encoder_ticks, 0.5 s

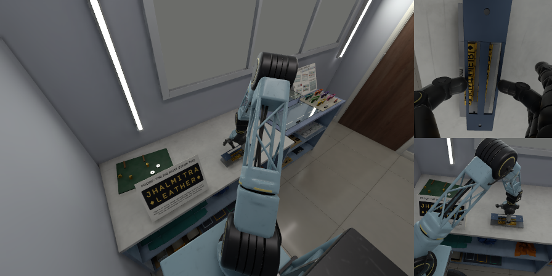R joints 45 47 8 103 -10 29 -37, 575 -423 868, 2 0 -100, 100 9 2, 48, tips 0 -37 160, 30 95 176, 0 34 162, -30 96 176. Torso joints 575. Base. Camera 10 160 1731, 62 -37 -69, -52 -86 0
2564,2587,2134,3219,1935,2382,1631,48,0,-37,160,30,95,176,0,34,162,-30,96,176,575,0,0,2048

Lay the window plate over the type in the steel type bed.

2571,2601,2127,3221,1940,2367,1638,33,0,-17,151,30,95,176,0,3,147,-30,95,176,575,0,0,2048
